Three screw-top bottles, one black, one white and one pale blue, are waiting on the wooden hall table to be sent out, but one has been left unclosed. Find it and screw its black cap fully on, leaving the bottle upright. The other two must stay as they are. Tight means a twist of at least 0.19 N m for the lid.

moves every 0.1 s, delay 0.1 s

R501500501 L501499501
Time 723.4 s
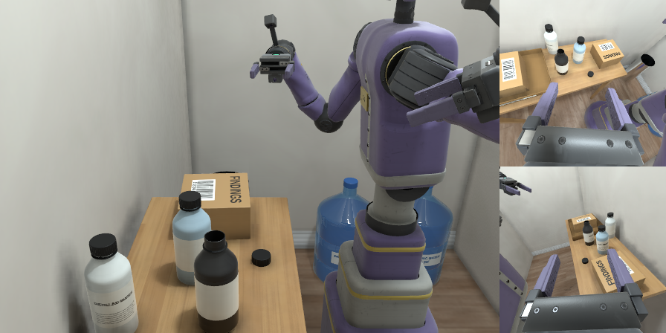C525 R512562493478507403403504522068e556603539 L552545380422550539542496590068e613562390

R501502501e501501503 L501501501
R501507501e503504510 L501507501e504502503
R501513501e503510514 L501513501e507505505
R501519502e503515513 L501518502e505511505
R501524502e506518511 L501523501e504516505
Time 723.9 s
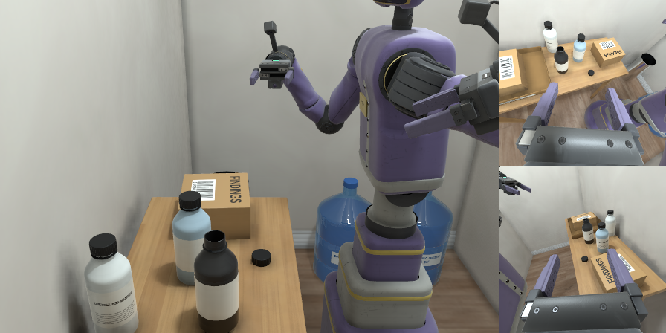C525 R512566493478508403403504522068e558605542 L551549380422550539542496590068e615564392

R501525501e506518509 L501525501e504517505
R501522501e503518508 L501522501e502516504
R501519501e500517507 L501519501e500516502
R501518501e500517506 L501518501e499516502
R501518501e500517506 L501518501e500516502
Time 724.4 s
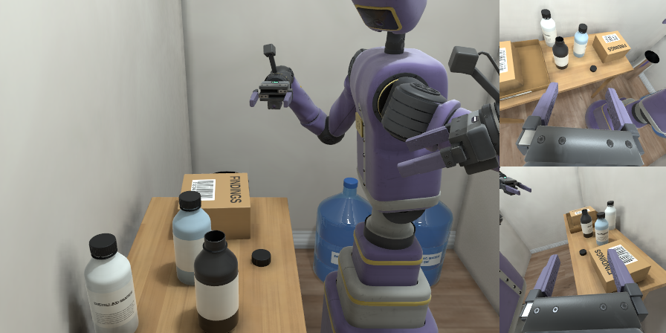C525 R512579493478508403403504522068e560615547 L551562380422550539542496590068e617573394

R501519501e500517506 L501518501e500516502
R501519501e500517506 L502518501e499516502
R501518501e500517506 L502518501e499516502
R502518501e500517506 L501518501e499516502
R502518501e500516507 L501518501e499516502
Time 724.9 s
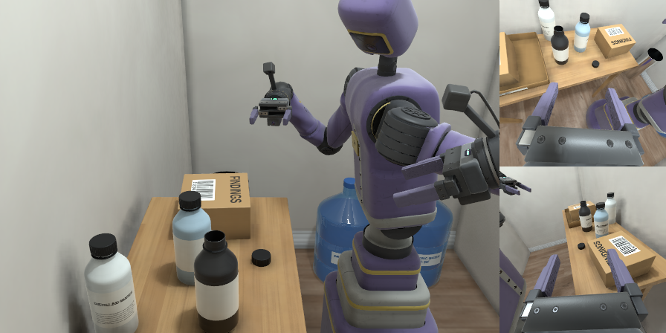C525 R512590493478508403403504522068e561625551 L551573380422550539542496590068e617583396

R501514501e497514509 L502514501e499514502
R501508501e496508509 L502508502e499509501
R502502501e499502506
hold
R501500501
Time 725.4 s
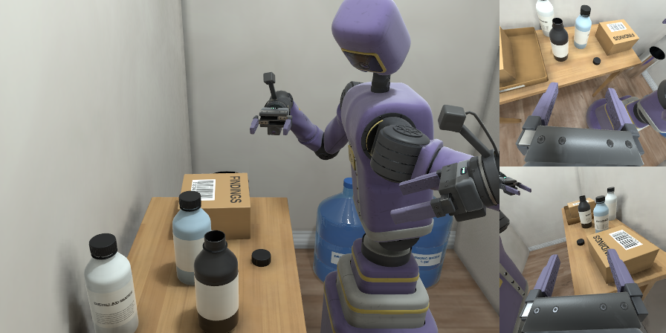C525 R513595493478508403403504522068e560631555 L552578380422550539542496590068e616589397

L501500500
hold
L496500503500500499480
L484502509501501495500e490501490
Re500500500 L470505515501502490500e483495483
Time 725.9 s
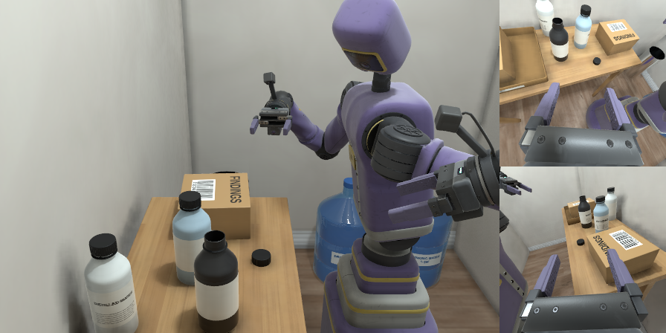C525 R513595493478507403403504522068e560631555 L550579381423551539542495590057e616588396

L458506520502502486500
L453507524503502484500
L451509526504501484500
L451510526504499483500
L452510527504497483500
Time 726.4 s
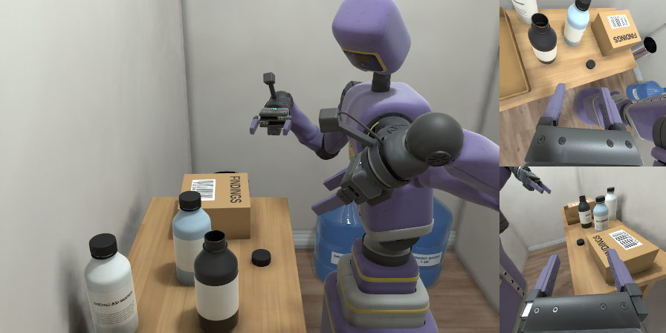C525 R512595493478507403403504522068e560631555 L525583393443569545541477588048e602579385

L453511528504495483500
L455513530504492482500
L457516531503488482500
L461519531503483482500e426530505
L467521532502479482500e439522513
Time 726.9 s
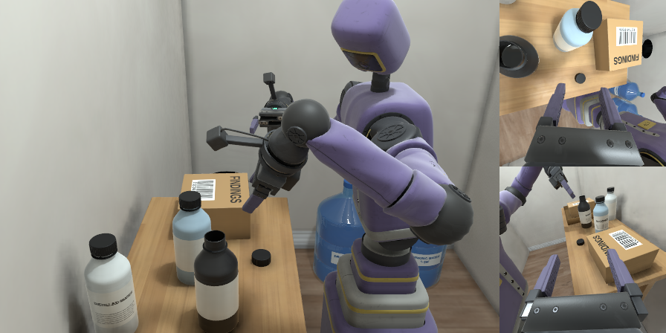C525 R512595493478508403403504522068e560631555 L499592409464583543516460590048e566581377

L476524532500474483500
L486527529499470485500
L497529525497468487500
L508532520496467489500
L518535515495467490500
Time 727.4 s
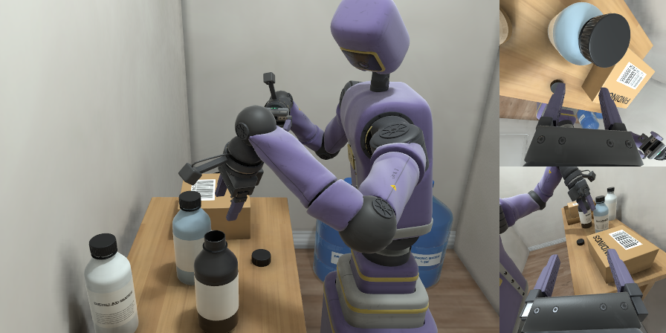C525 R512595493478508403403504522068e561630555 L490607424472593524456465583048e544589384

L525537509494470489500
L529538503493477486500
L528536499493484484500
L522529496494492483500
L514519496497499486500
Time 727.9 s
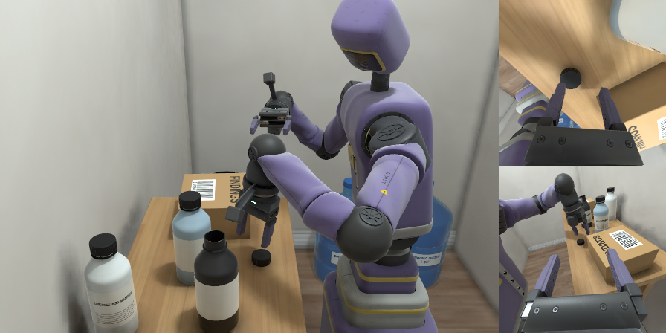C525 R512595493478507403403504522068e561630555 L503628427490599502419491557048e544594385

L507508498499500493500
hold
hold
hold
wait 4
L503502501
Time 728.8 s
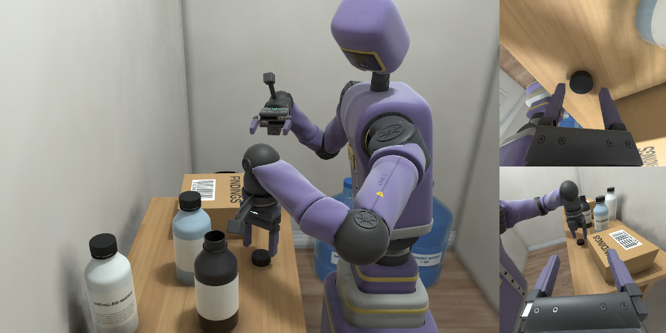C525 R512595493478507403403504522068e561630555 L506631426500600500418500557048e543596386

L504506502
L503509502
L502511501
L502510500
L501507500
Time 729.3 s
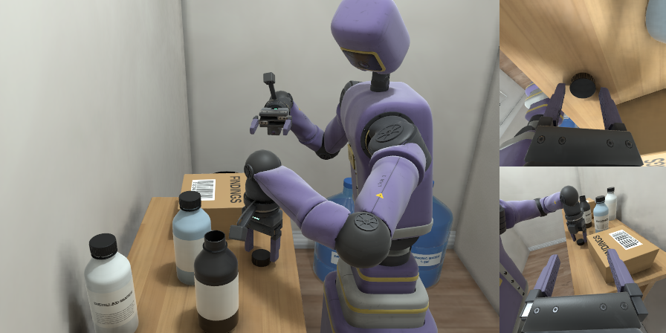C525 R512595493478507403403504522068e561630555 L507635427500600500418500557048e544597385

L501503500
L501501500500501500500
hold
L501499501500500500460
L501499501500500500460
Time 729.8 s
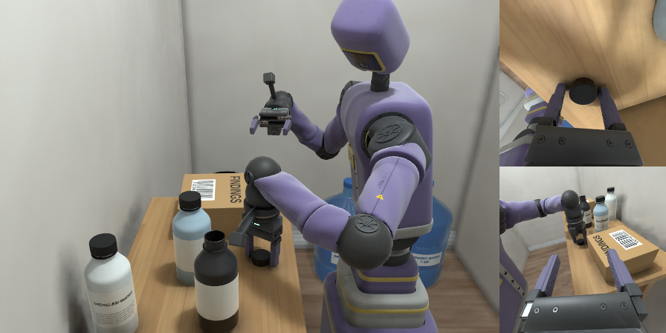C525 R512595493478507403403504522068e561630555 L507637427500600500418500558048e544598385

L501499500500500500460
L501499500500500500460
hold
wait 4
R499505485500501500500 L498487495500493500500
R497512468501502500500 L495473488500486500500
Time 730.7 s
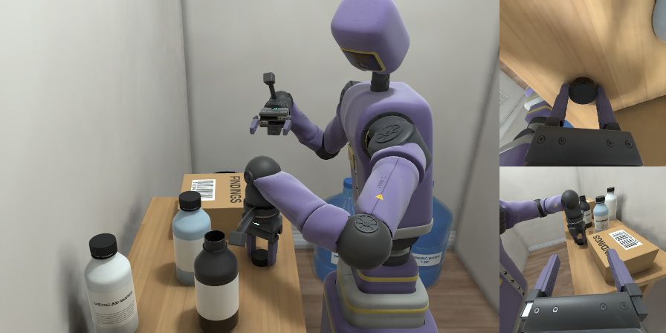C525 R512595493478507403403504522068e561630555 L507637427500600500418500558037e544598385

R496515455501502501500 L494463482500481500500
R496517448501503501500e483514470 L493456478500477500500e498478497
R496516447502504501500e484515462 L492454475500475499500e498473498
R496514448502504501500e486513458 L493453474500475499500e498474500
R496512449502503500500 L493454473499475500500e497474501
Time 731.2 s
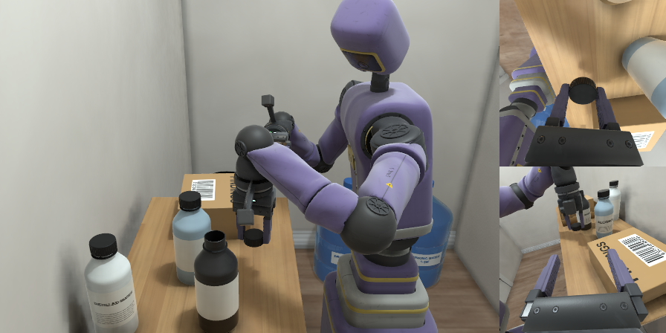C525 R509604468473509404404503527068e554637542 L502617416501600501403500523037e544588384

R496510450501503500500 L491456472499474500500
R495509450501503501500 L490459471499473499500
R494508449502503501500 L488463469499473500500e500461508
R493506448502503501500 L485472467499472501500e496466511
R492505448501503500500 L482482467499473501500e491476514
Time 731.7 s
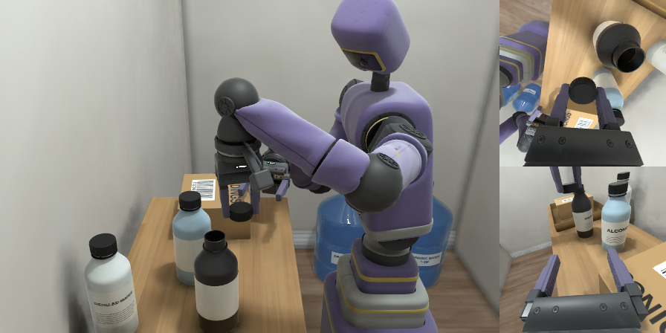C525 R505610439468511406405501532068e549640517 L496594400502600501403502474037e544570385

R491505449501503500500 L483494474498478501500e487486513
R491504450501503501500e486482468 L485504482498484501500e487495510
R492502458e480480479 L492505491499492501500
R493502470e481482485
R497500485500501500500e489489491
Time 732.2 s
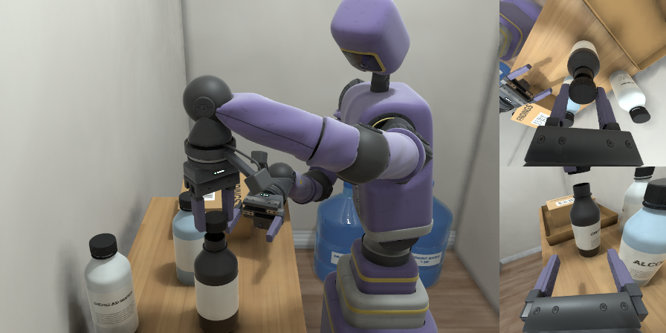C525 R499613411464513408407500536068e543633497 L487591387501600501418501442037e540564390

R500499497
hold
hold
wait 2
R502498501 L502499502
hold
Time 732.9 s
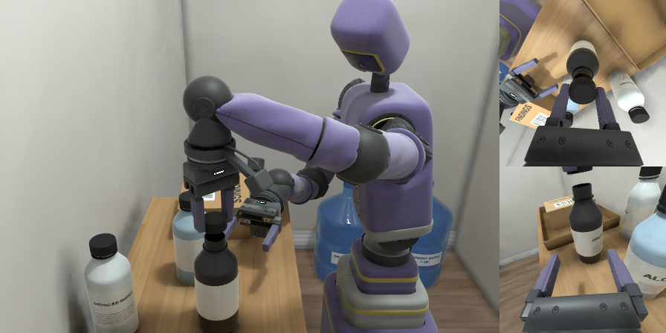C525 R498613407463513408407500537068e541630495 L487591387500600500418501442037e540564390

L502499502
L502499502
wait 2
L502505501
L502510502
L502509502
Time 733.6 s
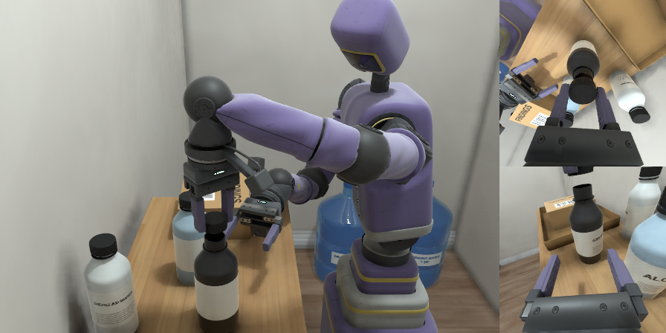C525 R498613407463513408407500537068e541630495 L488592387500600500418501442037e541564390

L502506501
L502504501
L502504501
hold
L501500502
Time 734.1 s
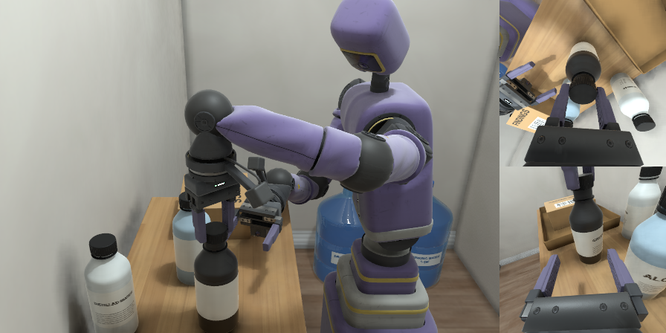C525 R498613407463513408407500537068e541630495 L488596387500600500418501442037e541566389

hold
hold
L502502501
L503504502
L504503504
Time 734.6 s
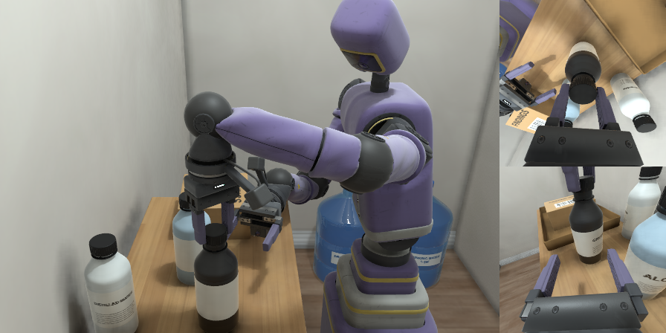C525 R498613407463513408407500537068e541630495 L487597387500600500418501442037e541566388

L505500506
L508500509
L510500512
L511500513
L511500513
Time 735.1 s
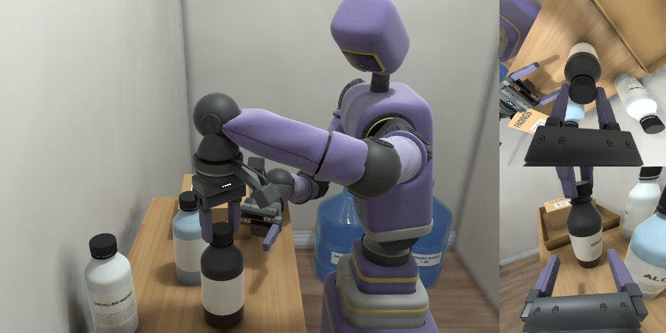C525 R498613407463513408407500537068e541630495 L490598391500600500418500442037e544567387

L509500511
L507500508
hold
hold
hold
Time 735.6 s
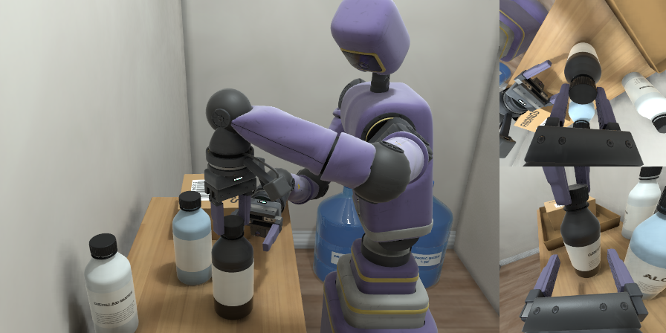C525 R498613407463513408407500537068e541630495 L494598395500600500418500442037e546568385

R498499490e492491493
R495499480e486482488
R493499479e485480487
R494499482e486480489
R496498486e484479493
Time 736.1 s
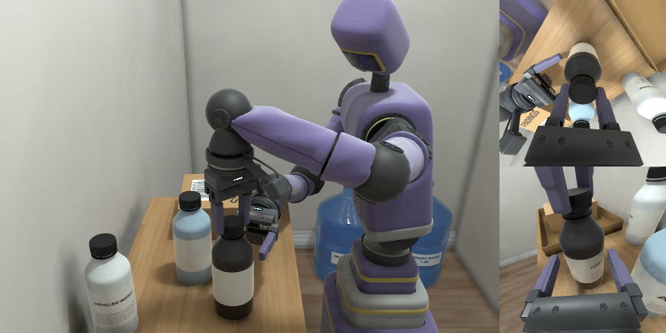C525 R496613399463513408407500537068e537625491 L494598395500600500418500442037e546568385

R497498491e483479497
R498499496e489486498
R500499500
hold
R502499502501500500460
